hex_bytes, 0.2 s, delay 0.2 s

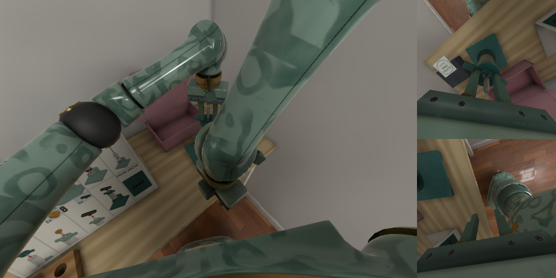R 23 380 117, 0 100 -1, 59 -1 -80, 36. L -1 321 352, 0 100 0, -99 0 17, 30. Base. Camera 1368, 0 78 62, 100 0 0

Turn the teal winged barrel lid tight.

800800800800800800AB880680A80280D80DD3AD06800800800
